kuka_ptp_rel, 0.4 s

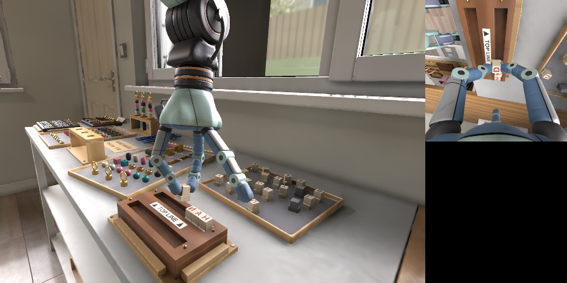R joints 2 22 112 -8 45 34, 386 -41 845, -17 -10 -98, 85 -51 -10, 80, tips 0 -16 146, 14 8 147, -97 56 127. Torso joints 212. Base. Camera 183 -297 1003, 69 68 -25, 71 -71 2

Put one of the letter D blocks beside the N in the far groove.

PTP_REL {A1 0.22, A2 -0.43, A3 1.81, A4 -0.09, A5 -3.48, A6 -0.16}
GRIP(76.1)
